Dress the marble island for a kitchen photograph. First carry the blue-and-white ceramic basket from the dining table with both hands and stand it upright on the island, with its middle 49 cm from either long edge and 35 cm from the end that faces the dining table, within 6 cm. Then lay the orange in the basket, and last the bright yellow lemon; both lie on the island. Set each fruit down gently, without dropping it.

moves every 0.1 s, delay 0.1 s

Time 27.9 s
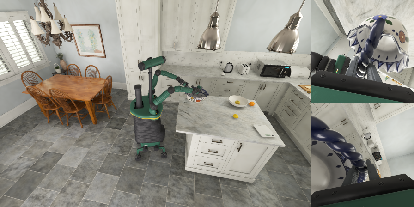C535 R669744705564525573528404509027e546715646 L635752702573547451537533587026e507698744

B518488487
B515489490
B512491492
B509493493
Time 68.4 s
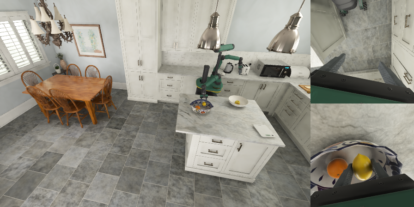C535 R686812697509592461598485487054e742724764 L901763882522596484560500580102e811696912

R503525489
R503519492
R502513494
R501509497
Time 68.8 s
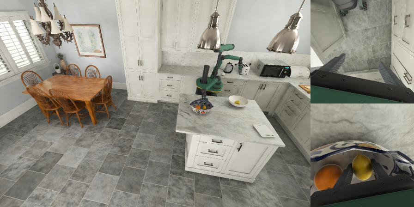C535 R687825692508592461598486487054e740730760 L901763882522596484560500580102e811696912

R500503499
R500500501500499500518
hold
R501498501500500500500
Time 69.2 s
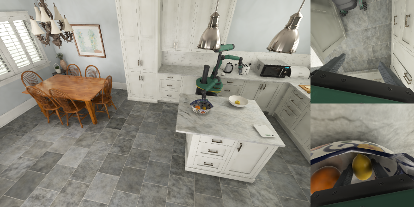C535 R687828691508592461598486487055e740732759 L901763882522596484560500580102e811696912

hold
R500498501
hold
hold
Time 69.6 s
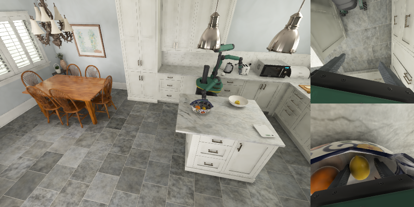C535 R688827691508592461598486487072e740732759 L901763882522596484560500580102e811696912

hold
R499487507
R497474513
R496461518
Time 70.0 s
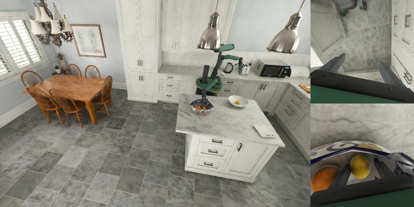C535 R687824692508592461598486487072e740731759 L901763882522596484560500580102e811696912

R496455520
R496452521
R496452520501500500504
R495452520
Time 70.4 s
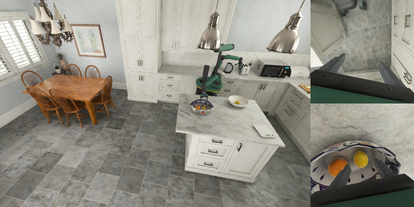C535 R686806700508592461598486487072e743721766 L901763882522596484560500580102e811696912

R496452520500500499506
R496452520500500499500
R496452520500500500509
R496452519
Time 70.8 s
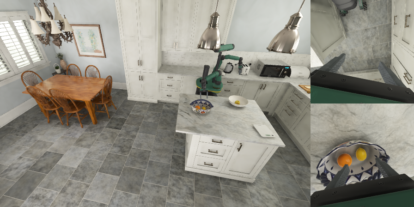C535 R684789707508592461598486487082e745714773 L901763882522596484560500580102e811696912

R496452519501500499509
R496452519
R496456518
R498472512
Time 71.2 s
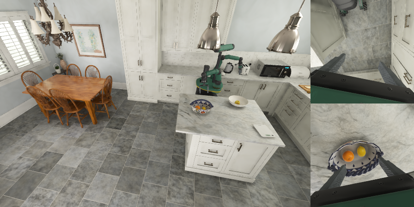C535 R682766716508592462598486486100e745710779 L901763882522596484560500580102e811696912

hold
R500498500
hold
hold
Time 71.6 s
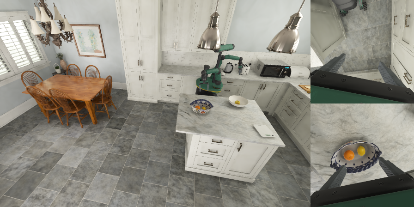C535 R682762718508592462598486486100e744709780 L901763882522596484560500580102e811696912

hold
hold
hold
hold
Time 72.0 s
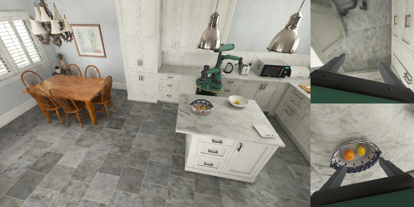C535 R682762718508592462598485486100e744709780 L901763882522596484560500580102e811696912

hold
hold
hold
hold
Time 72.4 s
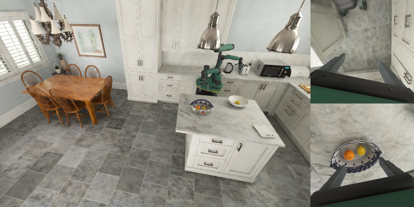C535 R682762717508592462598485486100e744709780 L901763882522596484560500580102e811696912

done
